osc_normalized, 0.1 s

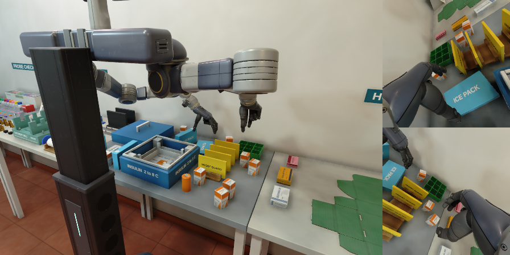R 384 -388 251, -1 0 -100, 100 0 -1, 48, tips 15 15 124, 24 79 126, 6 79 125, -10 40 66, -21 39 59. L 543 -126 126, 0 0 -100, -26 97 0, 96, tips 15 12 123, 24 -106 124, 6 -106 125, -10 -40 66, -21 -39 60. Base. Camera -495 -605 589, 82 44 -36, 48 -88 0

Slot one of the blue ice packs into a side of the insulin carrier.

[0.000, 0.000, 0.000, 0.000, 0.000, 0.000, -0.01, 0.000, 0.000, 0.000, 0.000, 0.000, 0.000, 0.000, 0.000, 0.000, 0.000, 0.000, 0.000, 0.000, 0.000, 0.000, 0.006, 0.009, -0.082, 0.000, 0.000, 0.000, -1.00, 0.000, 0.000, 0.000, 0.000, 0.000, 0.000, 0.000, 0.000, 0.000, 0.000, 0.000, 0.000, 0.000, 0.000, 0.000, 0.000, 0.000, 0.000]
